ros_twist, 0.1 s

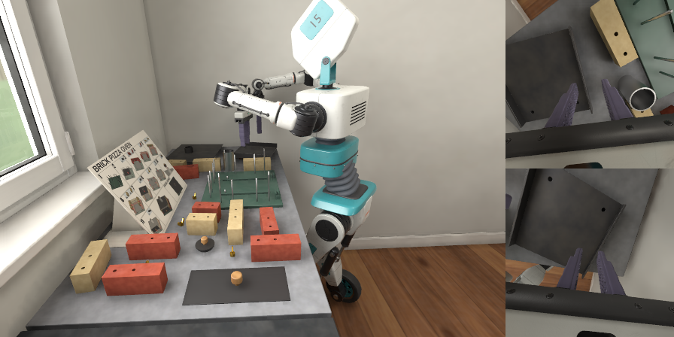R 534 -136 130, -1 0 -100, 65 -76 -1, 29. L 478 59 117, -1 1 -100, -29 96 1, 47. Base. Camera -415 1098 521, 59 -72 -37, -78 -62 -3

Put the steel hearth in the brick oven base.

right_twist: {linear: {x: 0.055, y: -0.053, z: -0.081}, angular: {x: 0.00, y: 0.00, z: -0.84}}
right_gripper: {position: 0.030}
left_twist: {linear: {x: -0.010, y: -0.041, z: -0.056}, angular: {x: 0.03, y: -0.02, z: 0.15}}
left_gripper: {position: 0.033}
cmd_vel: {linear: {x: 0.000, y: 0.000}, angular: {z: 0.00}}
